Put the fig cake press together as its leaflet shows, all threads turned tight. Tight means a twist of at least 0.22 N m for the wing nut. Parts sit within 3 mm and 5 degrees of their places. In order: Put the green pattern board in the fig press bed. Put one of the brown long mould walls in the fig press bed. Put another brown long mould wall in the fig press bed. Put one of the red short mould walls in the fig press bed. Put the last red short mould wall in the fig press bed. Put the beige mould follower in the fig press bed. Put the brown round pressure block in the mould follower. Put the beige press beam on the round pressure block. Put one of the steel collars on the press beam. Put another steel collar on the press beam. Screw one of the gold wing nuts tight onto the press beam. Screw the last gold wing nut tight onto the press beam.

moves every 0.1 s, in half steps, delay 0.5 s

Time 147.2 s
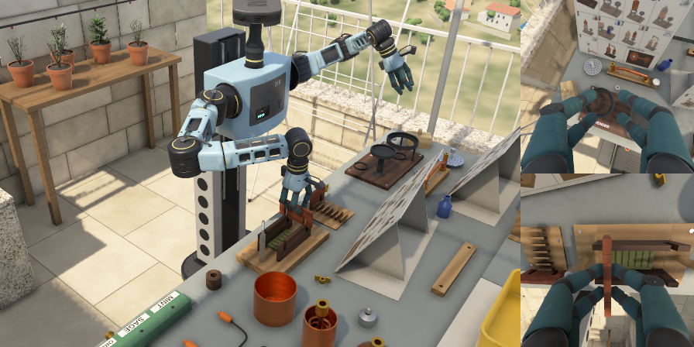C532 R532720558502600504437505422004t519490630i519510630m481510630r481490630e454673547 L634672679553583484465505407027t519522631i519478631m481478631r481522631e589662753

R500514502498500502500
R498514502
R500514502498500502500
R502508500t500514494i499476487r499524487
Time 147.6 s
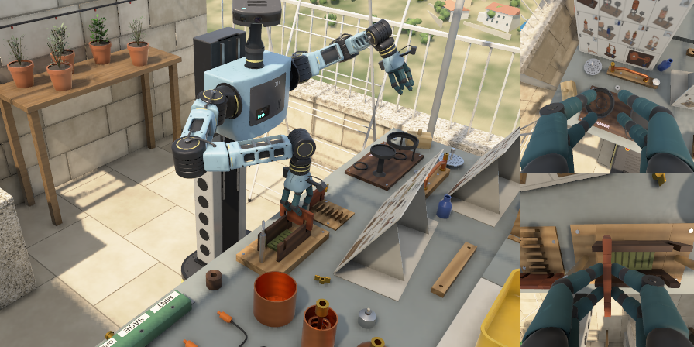C532 R532722559500600502437501422004t519490630i519510630m481510630r481490630e456673547 L634672679553583484465505407027t519522631i519478631m481478631r481522631e589662753

R506504497
R507502493
R509502491
R507504495
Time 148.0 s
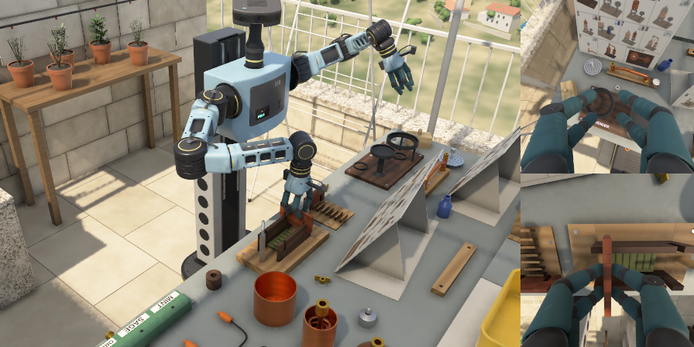C532 R532725559499600501437500422004t519490630i519510630m481510630r481490630e457674547 L634672679553583484465505407027t519522631i519478631m481478631r481522631e589662753

R502504496
R498506502i499477487m499477487r499523487
R496508503
R493510505t500513494i499478488m499477488r499522488
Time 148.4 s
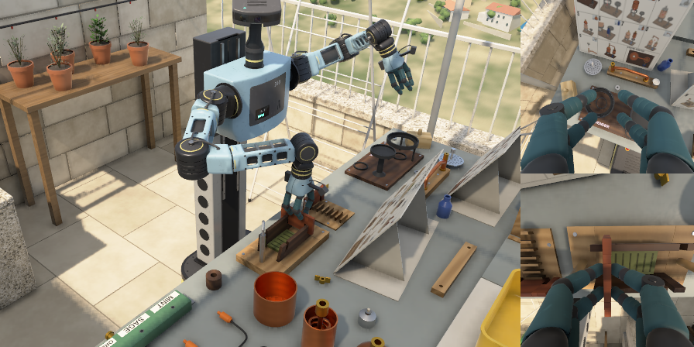C532 R533725558499600500437500422004t519490630i519510630m481510630r481490630e458675547 L634672679553583484465505407027t519522631i519478631m481478631r481522631e589662753

R491510505
R493510505
R494512503
R496512503
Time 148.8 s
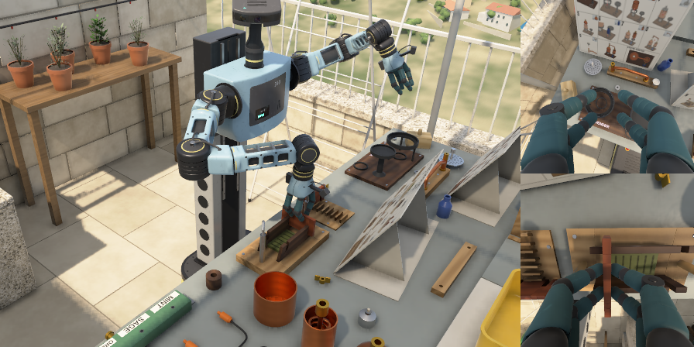C532 R534726558499600501437500422004t519490630i519510630m481510630r481490630e459675547 L634672679553583484465505407027t519522631i519478631m481478631r481522631e589662753

R498512502
R498512502
R498514502
R498514502
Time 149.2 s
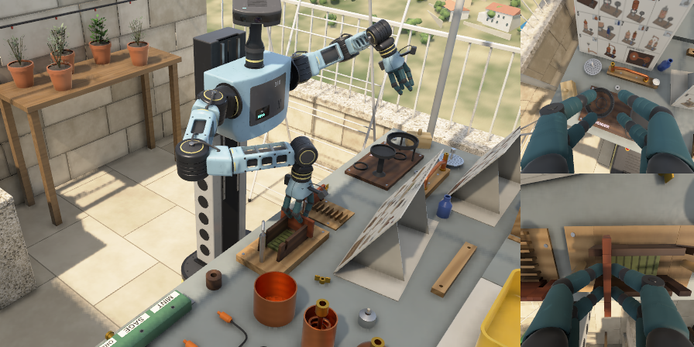C532 R533729558499600500437500422004t519490630i519510630m481510630r481490630e458675547 L634672679553583484465505407027t519522631i519478631m481478631r481522631e589662753

R498510502
hold
hold
hold
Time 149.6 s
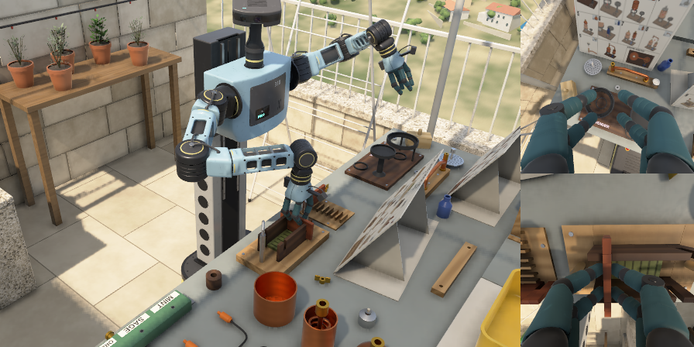C532 R533731558499600501437500422004t519490630i519510630m481510630r481490630e457676547 L634672679553583484465505407027t519522631i519478631m481478631r481522631e589662753

Rt500509496i499485493m499485493r499515493
Rt500502500i500496499m500496499r500504499
Rt500498500i500502500m500502500r500498500
Rt500496500i500503500m500503500r500496500
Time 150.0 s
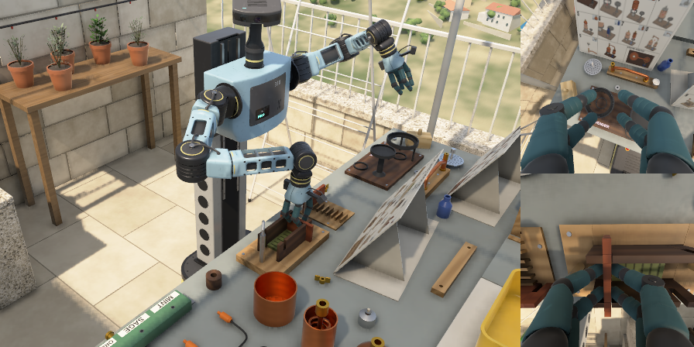C532 R533732558499600500437500422004t519490630i519510630m481510630r481490630e457677547 L634672679553583484465505407027t519522631i519478631m481478631r481522631e589662753

Rt500496499i500504499m500504499r500496499
Rt500497500
Rt500498500i500503500m500503500r500497500
Rt500498501
R498492500i500502501m500502501r500498501
R498466500
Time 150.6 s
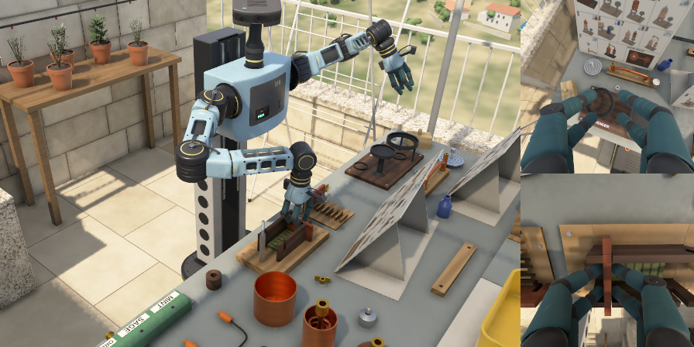C532 R533732558499600500437500422012t519486630i519514630m481514630r481486630e457677547 L634672679553583484465505407027t519522631i519478631m481478631r481522631e589662753

R498432500t500499500
R498396502r500499500
R501374508498510498500
R509370527497534494500
R520388551495560489500e535460496 Le500500498
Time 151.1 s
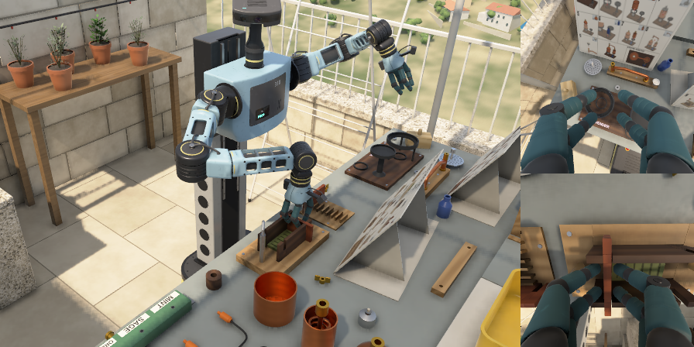C532 R533732558499600501437500422016t519484631i519516631m481516631r481484631e457676547 L634672679553583484465505407027t519522631i519478631m481478631r481522631e589662753

R532432583496584487500
R541480608500596488500
R546520617505602489500
R544542612509604491500
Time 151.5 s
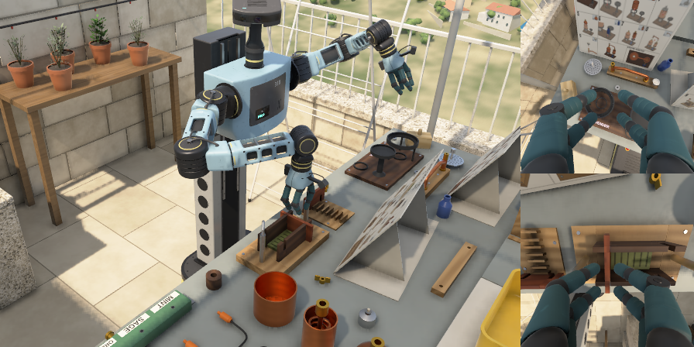C532 R533711560501600500432500427018t519483631i519517631m481517631r481483631e459671547 L634672679553583484465505407027t519522631i519478631m481478631r481522631e589662753

R543556610513604496500
R541568606512602501500
R540582600511598507500
R535588587509588509500
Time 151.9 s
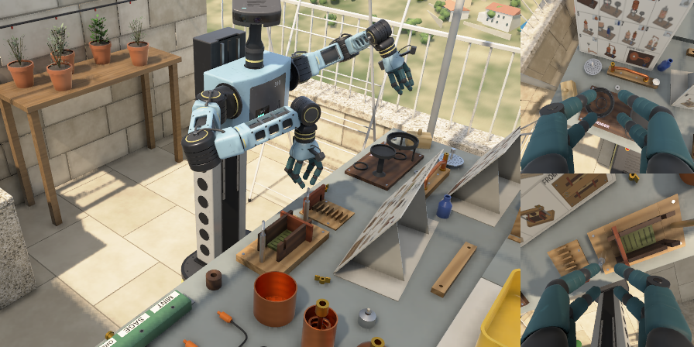C532 R539703573506600496407504465018t519483631i519517631m481517631r481483631e469668547 L634672679553583484465505407027t519522631i519478631m481478631r481522631e589662753

R525584560507568509500
R512568534503546504500
R502542514502524502500
hold
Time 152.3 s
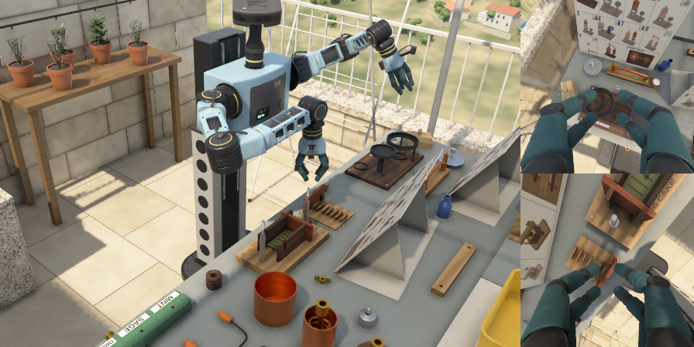C532 R547713592506600498404506526018t519483631i519517631m481517631r481482631e485672550 L634672679553583484465505407027t519522631i519478631m481478631r481522631e589662753

hold
hold
R498500500500500498500
hold
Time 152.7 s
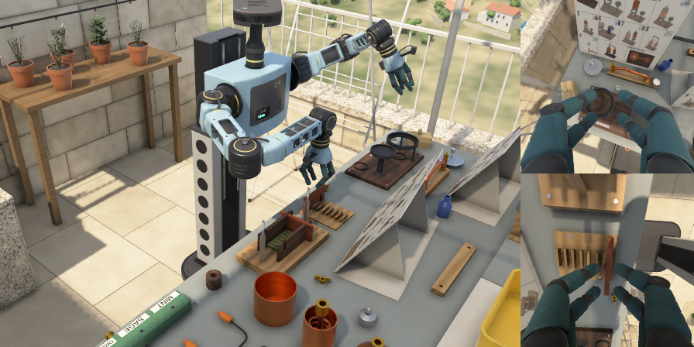C532 R551727603500600500421500561018t519483631i519517631m481517631r481482631e493678553 L634672679553583484465505407027t519522631i519478631m481478631r481522631e589662753

R498504500
R498518500500502500500
R496534500
R496542500
R496540500
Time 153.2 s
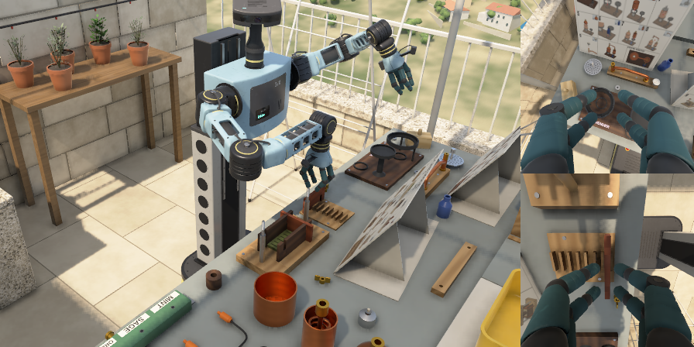C532 R551729603500600500422500563018t519483631i519517631m481517631r481482631e493678553 L634672679553583484465505407027t519522631i519478631m481478631r481522631e589662753

R498524500
hold
hold
hold
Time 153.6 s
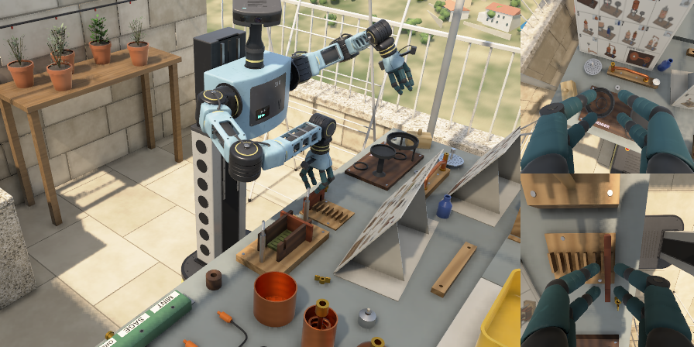C532 R551732603500600500423500563018t519483631i519517631m481517631r481482631e493680554 L634672679553583484465505407027t519522631i519478631m481478631r481522631e589662753

hold
hold
R496500498
hold
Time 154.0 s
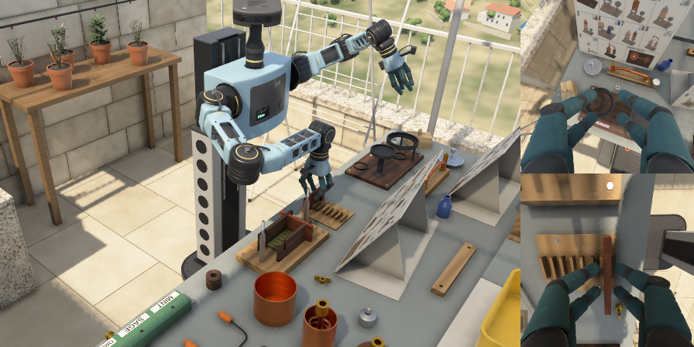C532 R551736603500600500423500563018t519483631i519517631m481517631r481482631e493682554 L634672679553583484465505407027t519522631i519478631m481478631r481522631e589662753

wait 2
Rt500502500i500498500m500497500r500502500
Rt500505500i500495500m500495500r500505500
Rm500495500
Rt500505500i500495500m500495500r500505500
Rt500501499i500498499m500498499r500502499
Rt500510496i500485494m500485494r500514494
Rt500518491i500473485m500473485r500526486
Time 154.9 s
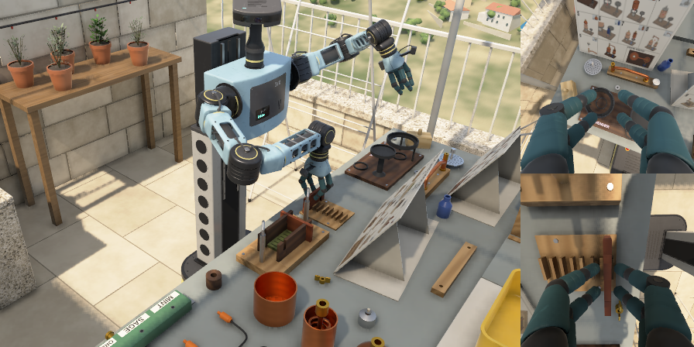C532 R551737603500600500423500563014t519485631i519515631m481515631r481484631e492682554 L634672679553583484465505407027t519522631i519478631m481478631r481522631e589662753

R496476500t500522488i500467479m500467479r500532480e499486496
R494444499500498500500t500520489i500469480m500470480e501468494
R467418490498480502500i500471481m500471481r500529482
R431406475495458505500t500518491i500471482m500472482
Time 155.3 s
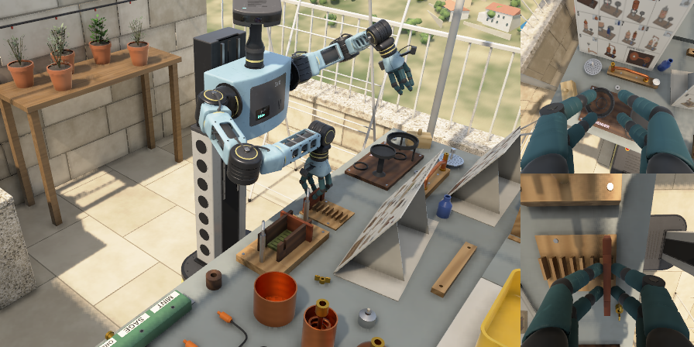C532 R551737603500600500423500563008t519488631i519512631m481512631r481488631e492682554 L634672679553583484465505407027t519522631i519478631m481478631r481522631e589662753

R399416453491438511500t500518490r500528483
R386434431490424515500
R390454416490416519500
R399466405491414521500
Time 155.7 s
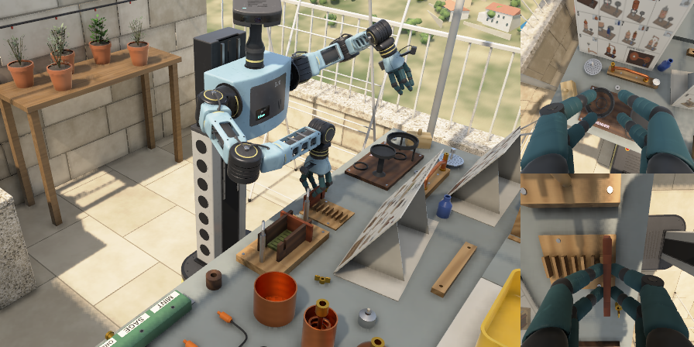C532 R550731602500600500422500563003t519490630i519510630m481509630r481490630e492678553 L634672679553583484465505407027t519522631i519478631m481478631r481522631e589662753

R414474395491414523500
R425480388493414525500
R441484376495414528500
R454486367496414530500
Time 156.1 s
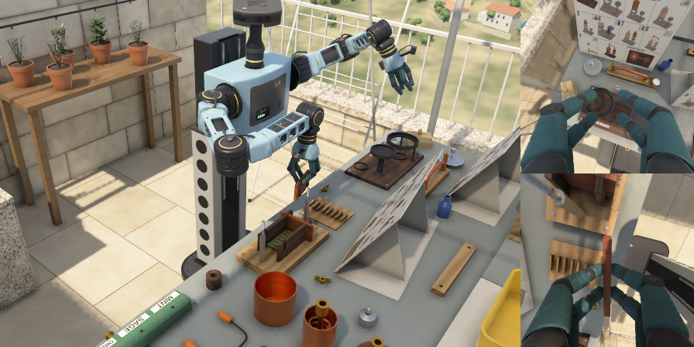C532 R534717594496600494405498530003t519490630i519510630m481509630r481490630e476671547 L634672679553583484465505407027t519522631i519478631m481478631r481522631e589662753

R472492357498418530500
R486498351498422530500
R500512371499438524500
R508526404498456518500
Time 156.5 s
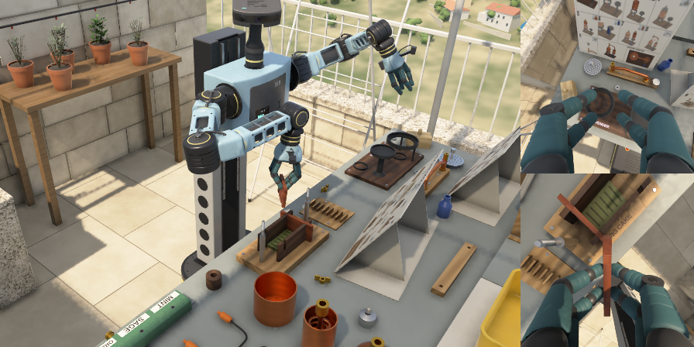C532 R519713572488598484405484473003t519490630i519510630m481509630r481490630e458669547 L634672679553583484465505407027t519522631i519478631m481478631r481522631e589662753

R509528445497474512500
hold
R501506492
hold
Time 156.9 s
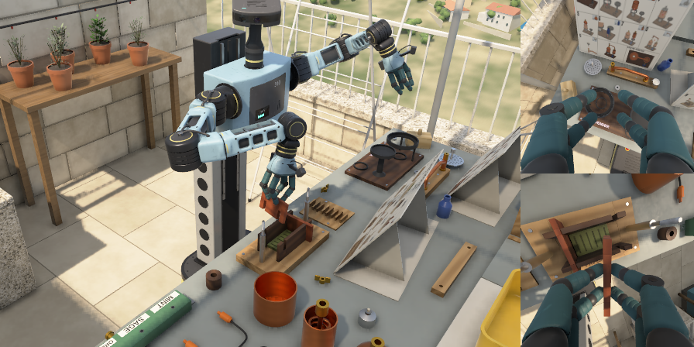C532 R516712550481596478428471437003t519490630i519510630m481509630r481490630e452669548 L634672679553583484465505407027t519522631i519478631m481478631r481522631e589662753

Ri500471481m500471481r500529482
hold
hold
hold
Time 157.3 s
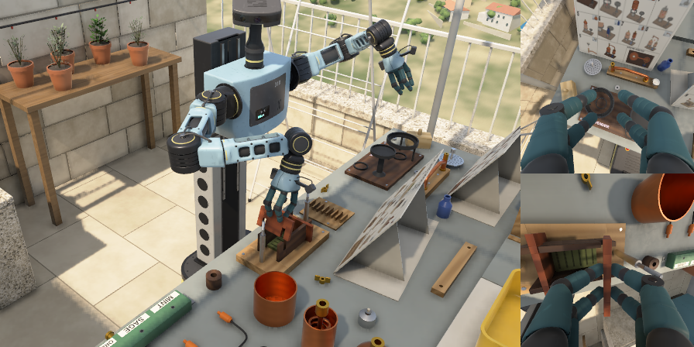C532 R517716541478594474440466427003t519490630i519510630m481509630r481490630e453670547 L634672679553583484465505407027t519522631i519478631m481478631r481522631e589662753

R500500502
hold
hold
R500498502
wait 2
R498500500
R500504500
R500510500500498502500
R500512502
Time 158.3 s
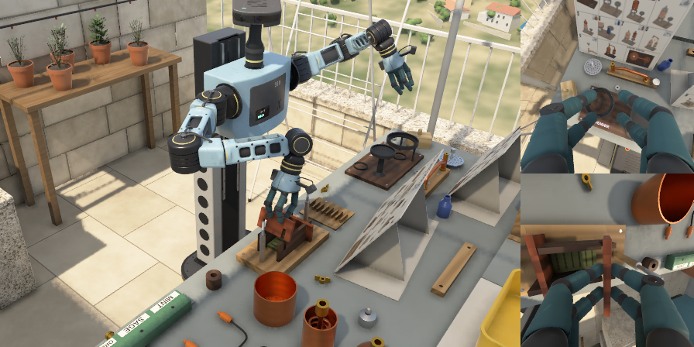C532 R517716541478594473441466427003t519490630i519510630m481509630r481490630e453670547 L634672679553583484465505407027t519522631i519478631m481478631r481522631e589662753

R500508502502498500500
R500504502506498497500
R496500498511500489500
R491498493518500484500
R487500488520500482500
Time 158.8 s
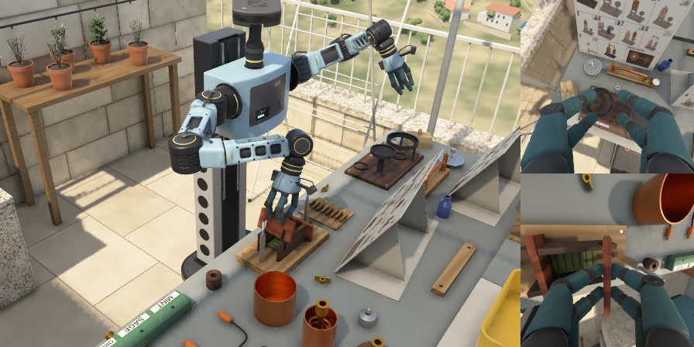C532 R518718541478594473441465427003t519490630i519510630m481509630r481490630e454671547 L634672679553583484465505407027t519522631i519478631m481478631r481522631e589662753

R487502488522500483500
R489502489520500482500i500470480m500470480r500530481
R489504491518500484500
R491508491516500488500
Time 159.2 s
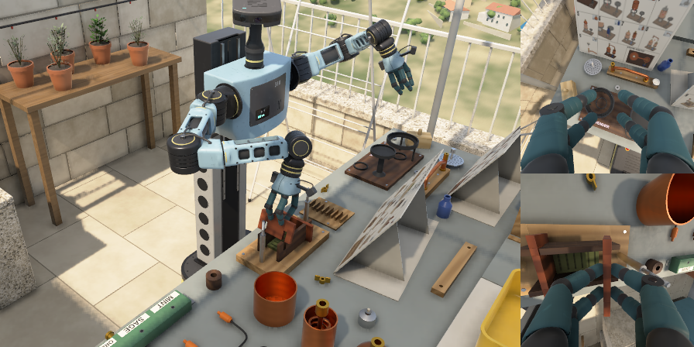C532 R517718540482596479440472425003t519490630i519510630m481509630r481490630e451671548 L634672679553583484465505407027t519522631i519478631m481478631r481522631e589662753

R491510493513500490500
R495510495
R496510498504500497500
R498512500502500498500
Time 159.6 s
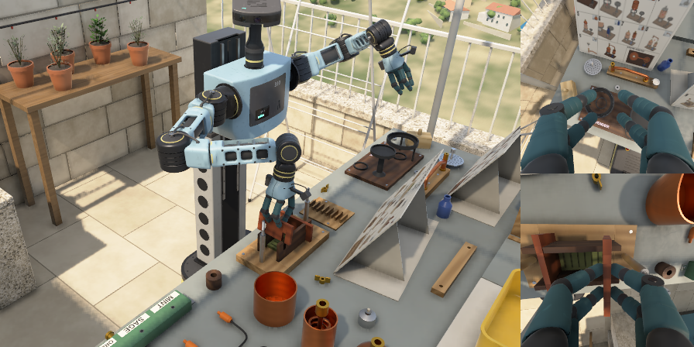C532 R516719538493599492438490422003t519490630i519510630m481509630r481490630e444670550 L634672679553583484465505407027t519522631i519478631m481478631r481522631e589662753

R496514500502500498500
R496514500
R496512500502500498500
R498512500
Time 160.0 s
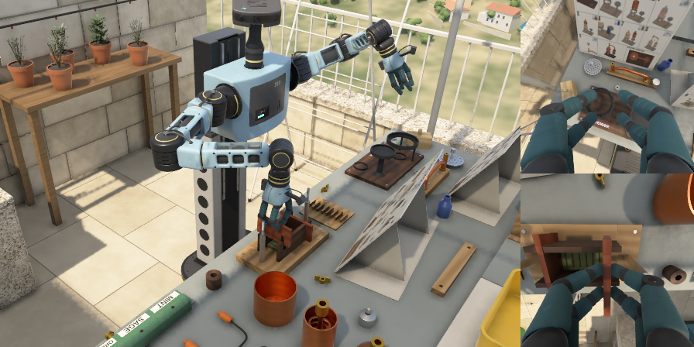C532 R515721537497600497438496422003t519490630i519510630m481509630r481490630e441671551 L634672679553583484465505407027t519522631i519478631m481478631r481522631e589662753

R498512500502500498500
R502510498500500498500
R504506497
R507502495
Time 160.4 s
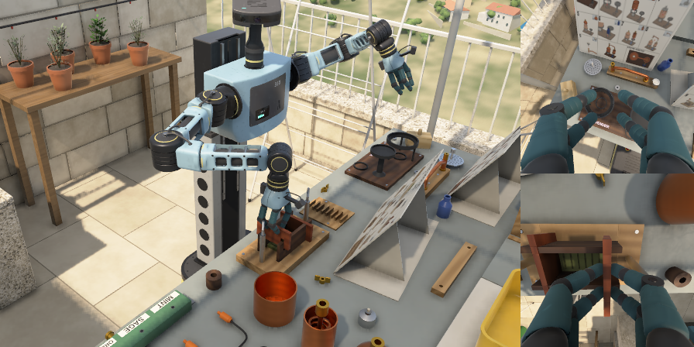C532 R515723537498600499438498422003t519490630i519510630m481509630r481490630e441671551 L634672679553583484465505407027t519522631i519478631m481478631r481522631e589662753

Ri500469480m500469479r500531480
R502502498
R500504500
R500508500
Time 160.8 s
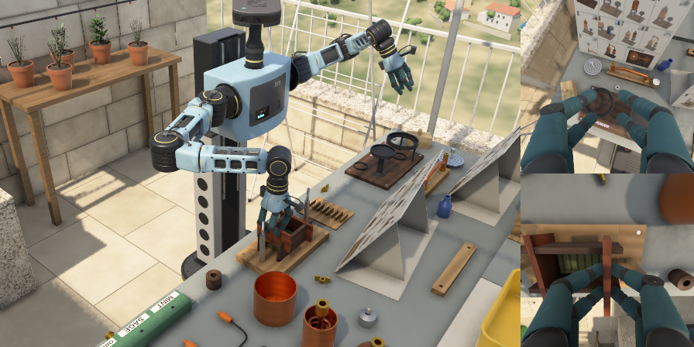C532 R515725537499600499438499422003t519490630i519510630m481509630r481490630e441671551 L634672679553583484465505407027t519522631i519478631m481478631r481522631e589662753

R498510502
R496510503
R496512503
R496512503
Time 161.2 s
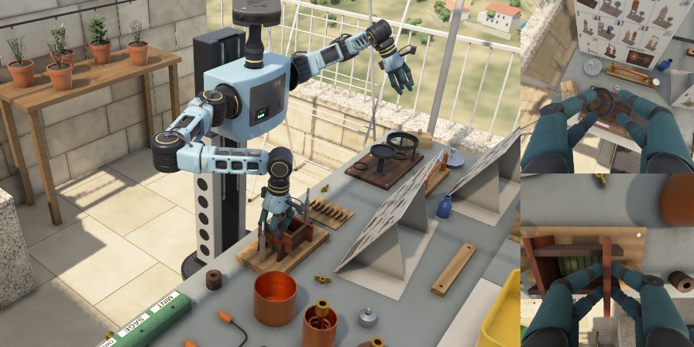C532 R516726536498600499438499422003t519490630i519510630m481509630r481490630e441672551 L634672679553583484465505407027t519522631i519478631m481478631r481522631e589662753

R498512502
R498512502
R498514502
R498514502
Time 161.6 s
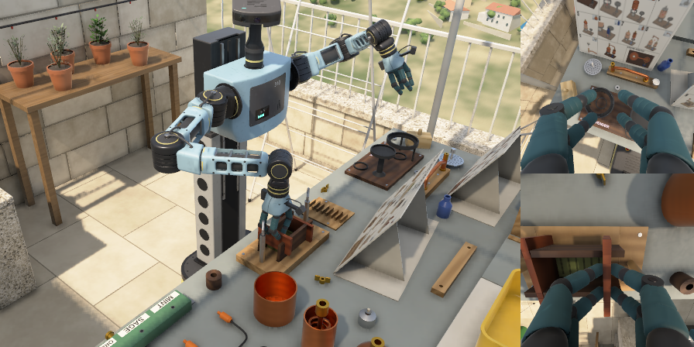C532 R515728536498600499438498422003t519490630i519510630m481509630r481490630e441672551 L634672679553583484465505407027t519522631i519478631m481478631r481522631e589662753

R498512502
R498510502
hold
hold
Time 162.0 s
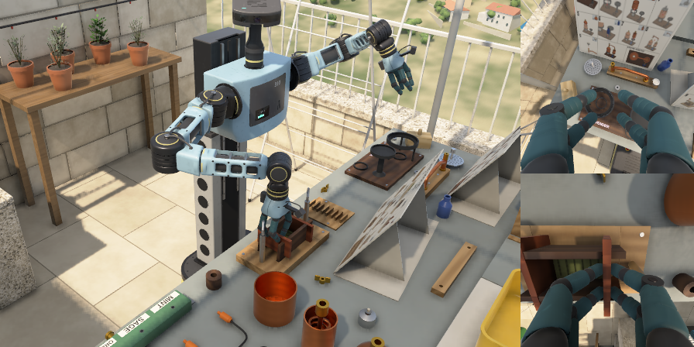C532 R515730537498600499438498422003t519490630i519510630m481509630r481490630e441672551 L634672679553583484465505407027t519522631i519478631m481478631r481522631e589662753

hold
Rt500515493i500475485m500475485r500525485
Rt500505498i500491496m500491496r500509496
Rt500499500i500501500m500501500r500499500
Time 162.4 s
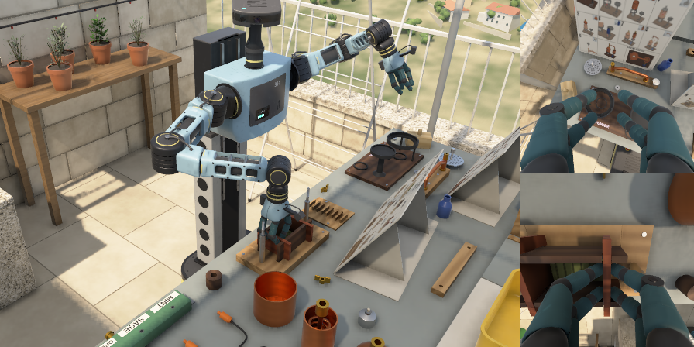C532 R515732537499600499438499422003t519490630i519510630m481509630r481490630e441673551 L634672679553583484465505407027t519522631i519478631m481478631r481522631e589662753

Rt500497500i500503500m500503500r500497500
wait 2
R500496502 L500502504
R500474502i500501500m500502500 L510518517500498504500
R498444502t500499500i500502500m500503500r500499500 L522540533501496508500
R498410500t500498501i500503501r500498501e500478498 L538564553502492514500
R498386500498502498500m500502501e500474498 L548582568502490518500
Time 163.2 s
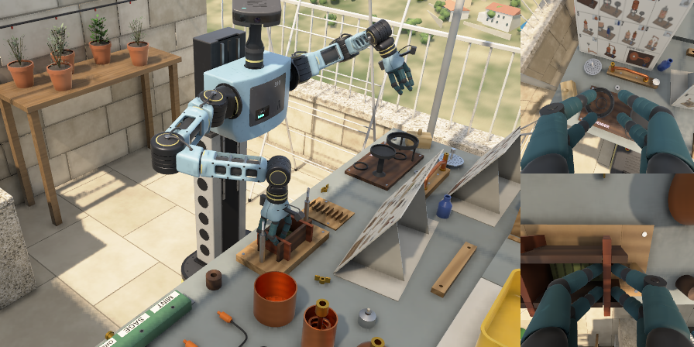C532 R515732537499600499438498422010t519487630i519513630m481512630r481486630e441673551 L634672679553583484465505407027t519522631i519478631m481478631r481522631e589662753

R493380489480514485500 L557594578503486521500
R487388476459526473500 L559598580505484521500
R482400469443536459500t500499500r500499500 L559600580505484523500
R480412469439538452500 L557600580505484525500
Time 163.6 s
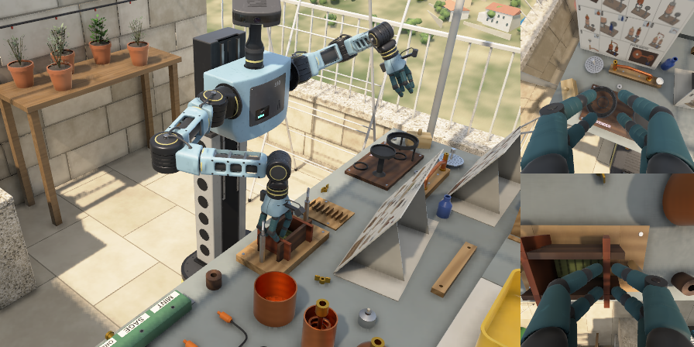C532 R515724537499600499438499422012t519486630i519514630m481515630r481486630e440671551 L638678684550586486466504406027t519522631i519478631m481478631r481522631e587664756

R483426472449532457500 L558600582506484531500
R487440476464522465500 L561600580505482537500
R494464485480512479500 L561598578507484543500
R497484494 L559592574505486543500
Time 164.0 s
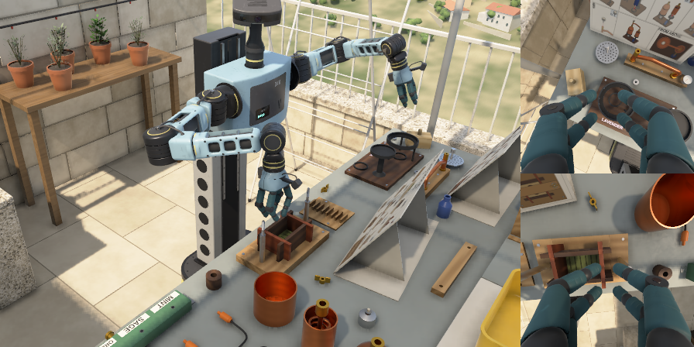C532 R514702532514595474426493434015t519484631i519516631m481516631r481484631e433667554 L649697699537593492475502403027t519522631i519478631m481478631r481522631e582667760

L547576562504490535500
L534558547503492523500
L519532527503496510500
L509512511
